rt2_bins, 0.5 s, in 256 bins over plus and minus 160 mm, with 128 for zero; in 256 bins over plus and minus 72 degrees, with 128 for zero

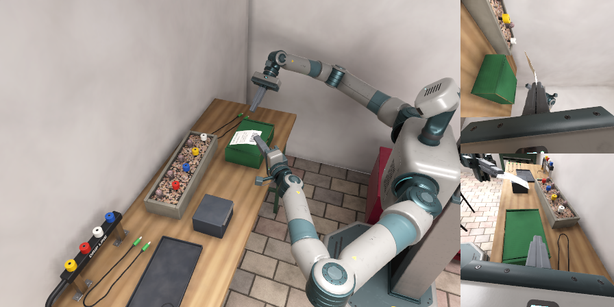R 727 -150 952, 21 74 -65, 96 -27 0, 0. L 626 113 1001, 66 -75 3, 10 12 99, 0. Base. Camera 383 1037 1769, 27 -70 -66, -94 -35 -1

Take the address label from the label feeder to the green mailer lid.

0 128 127 128 128 128 128 255 138 39 107 138 137 128 255 128 128 128
